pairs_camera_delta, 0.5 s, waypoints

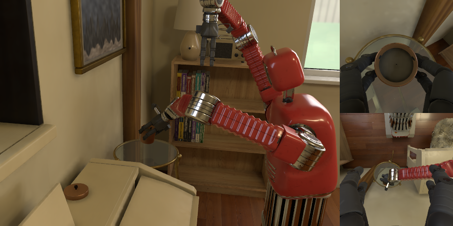R 152 -216 1284, -3 95 33, -14 32 -94, 126, tips 18 -74 147, 18 74 147, -18 74 147, -18 -74 147. L -103 95 1527, -58 51 64, 61 -24 75, 61, tips 19 38 146, 18 -39 147, -18 -38 147, -18 38 147. Camera 1432, 3 -94 -33

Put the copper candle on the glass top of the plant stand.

R: position x=+0 y=+0 z=+0 | L: position x=-5 y=+24 z=+8 rotation rx=-3.5 ry=+1.3 rz=-4.3 grip=-15 thumb thumb_x=+0 thumb_y=-9 thumb_z=-1 index index_x=+0 index_y=+14 index_z=-2 middle middle_x=+0 middle_y=+15 middle_z=-3 ring ring_x=+0 ring_y=-14 ring_z=-2
